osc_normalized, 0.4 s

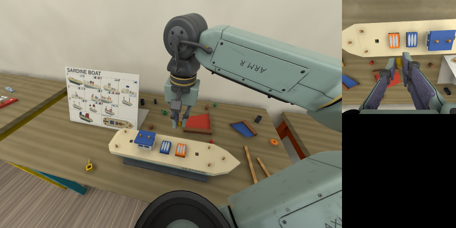R 513 46 1031, 0 0 -100, 5 100 0, 14. Base. Head 12 44. Camera 236 17 1334, 70 15 -70, 21 -98 0

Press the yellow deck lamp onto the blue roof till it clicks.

[-0.137, 0.543, -0.106, -0.002, -0.003, 0.064, 1.00, 0.000, 0.000, 0.000, 0.000, 0.000]
